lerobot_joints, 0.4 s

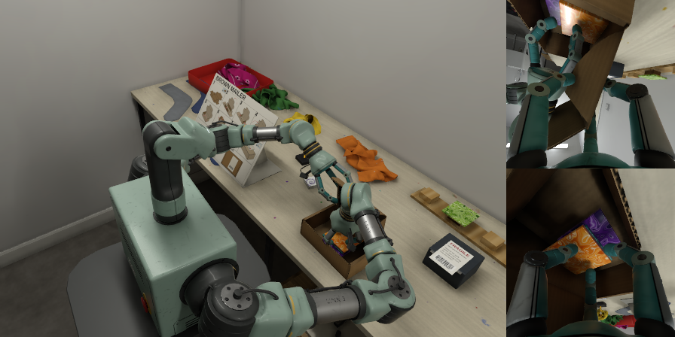R joints 74 18 -76 90 -141 102 97, 560 -5 48, 14 21 -97, -50 86 11, 45, tips 0 -30 147, 27 15 147, -27 15 147. L joints 69 38 -62 86 -91 67 72, 611 66 159, 18 -82 -54, 63 52 -57, 41, tips 0 22 147, 30 -18 149, -24 -14 148. Torso joints 331. Base. Camera -115 -545 984, 41 65 -63, 86 -51 3
{"right_j1.pos": 74.4, "right_j2.pos": 17.8, "right_j3.pos": -75.5, "right_j4.pos": 89.7, "right_j5.pos": -140.7, "right_j6.pos": 102.3, "right_j7.pos": 97.0, "right_grip.pos": 32, "right_thumb_x.pos": 0.0, "right_thumb_y.pos": -30.3, "right_thumb_z.pos": 146.7, "right_index_x.pos": 26.7, "right_index_y.pos": 15.5, "right_index_z.pos": 146.6, "right_middle_x.pos": -26.6, "right_middle_y.pos": 15.3, "right_middle_z.pos": 146.5, "left_j1.pos": 69.4, "left_j2.pos": 37.8, "left_j3.pos": -62.1, "left_j4.pos": 85.6, "left_j5.pos": -90.6, "left_j6.pos": 66.6, "left_j7.pos": 71.7, "left_grip.pos": 29, "left_thumb_x.pos": 0.0, "left_thumb_y.pos": 22.3, "left_thumb_z.pos": 147.5, "left_index_x.pos": 30.4, "left_index_y.pos": -17.6, "left_index_z.pos": 149.0, "left_middle_x.pos": -24.4, "left_middle_y.pos": -14.1, "left_middle_z.pos": 148.3, "t1.pos": 330.7, "forward.pos": 0.0, "left.pos": 0.0, "turn_left.pos": 0.0}

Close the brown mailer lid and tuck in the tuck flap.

{"right_j1.pos": 73.5, "right_j2.pos": 17.8, "right_j3.pos": -75.3, "right_j4.pos": 89.1, "right_j5.pos": -140.4, "right_j6.pos": 101.7, "right_j7.pos": 96.6, "right_grip.pos": 34, "right_thumb_x.pos": 0.0, "right_thumb_y.pos": -35.3, "right_thumb_z.pos": 148.9, "right_index_x.pos": 27.0, "right_index_y.pos": 15.7, "right_index_z.pos": 146.7, "right_middle_x.pos": -26.9, "right_middle_y.pos": 15.4, "right_middle_z.pos": 146.6, "left_j1.pos": 69.3, "left_j2.pos": 37.5, "left_j3.pos": -61.8, "left_j4.pos": 85.0, "left_j5.pos": -90.1, "left_j6.pos": 66.7, "left_j7.pos": 71.2, "left_grip.pos": 12, "left_thumb_x.pos": 0.0, "left_thumb_y.pos": 7.8, "left_thumb_z.pos": 143.9, "left_index_x.pos": 27.1, "left_index_y.pos": -15.6, "left_index_z.pos": 148.8, "left_middle_x.pos": -7.2, "left_middle_y.pos": -5.2, "left_middle_z.pos": 144.6, "t1.pos": 330.5, "forward.pos": 0.0, "left.pos": 0.0, "turn_left.pos": 0.0}
